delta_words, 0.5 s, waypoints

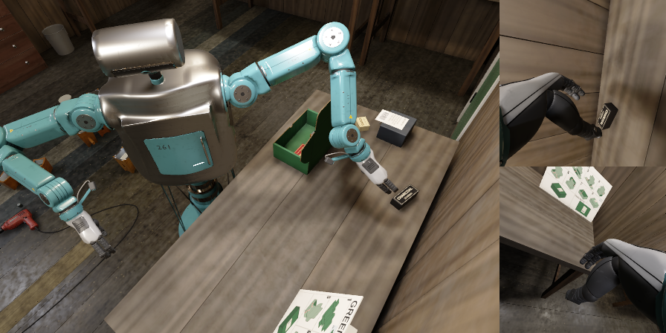R -538 873 403, 9 100 2, 56 -4 -83, 62, tips 15 8 124, 21 86 125, 4 85 125. L 357 837 570, 49 82 28, -47 -2 88, 75, tips 15 -2 125, 21 -92 125, 4 -92 125. Base. Camera 1804, -7 79 61, 100 9 0

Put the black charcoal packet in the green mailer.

R right 0 tipaway 0 open 1t500500500i500500500m500500500 L right 82 down 68 away 28 tipnear 12 ccw 4 tipleft 4 open 1t500500500i500500500m500500500
